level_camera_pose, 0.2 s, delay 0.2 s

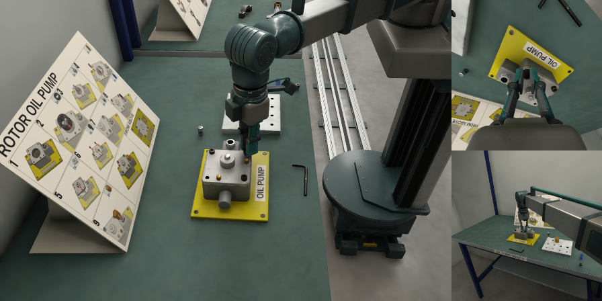R 32 527 600, -1 100 0, 48 1 -88, 12. Base. Camera 1477, -2 67 74, 100 3 0
R508632400499600500548501412012 B500500500

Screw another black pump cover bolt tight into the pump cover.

R508632400499600500564501424026
